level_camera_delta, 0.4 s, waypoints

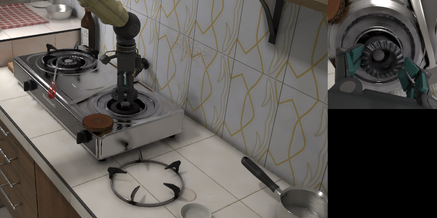R -80 687 1375, 1 100 0, -10 0 99, 90. Camera 836, 4 48 88, 100 -8 0

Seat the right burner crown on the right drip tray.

R504513491500500500485
